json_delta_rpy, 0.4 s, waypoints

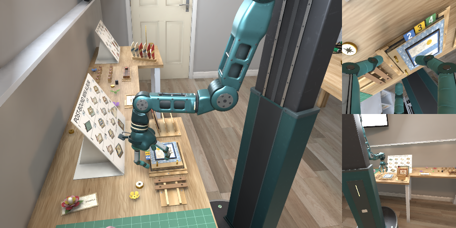R 344 -119 68, -42 -3 -91, -88 -26 41, 76, tips 0 -46 153, 40 23 152, -40 23 152. Base. Camera 607 582 709, -36 -78 -52, -91 42 1

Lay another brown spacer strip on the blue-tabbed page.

{"arm": {"position": {"x": -7.4, "y": 55.1, "z": -3.7}, "rotation": {"roll": 4.4, "pitch": -11.7, "yaw": 27.0}, "thumb": {"thumb_x": 0.0, "thumb_y": -0.2, "thumb_z": -0.2}, "index": {"index_x": -0.2, "index_y": 0.3, "index_z": 0.1}, "middle": {"middle_x": -0.2, "middle_y": -0.1, "middle_z": 0.1}}, "base": {"forward": 0.1, "left": 0.0, "turn_left": 0.0}}
